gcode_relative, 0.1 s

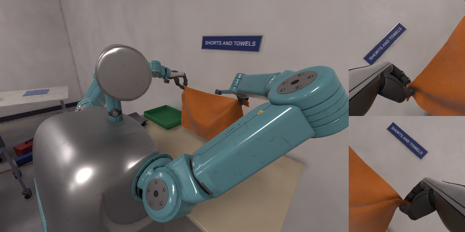R 634 -145 1193, 49 10 -87, 85 17 50, 2, tips 17 41 122, 16 59 125, 4 56 124. L 636 226 1191, 51 -4 -86, -84 22 -50, 0, tips 19 -40 123, 22 -56 125, 5 -51 124. Base. Camera -83 -406 1438, 65 63 -42, 71 -71 2

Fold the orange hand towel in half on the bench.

T1 G91 G1 X0.0 Y0.4 Z0.1 A0.0 B0.0 C0.2 S0.0
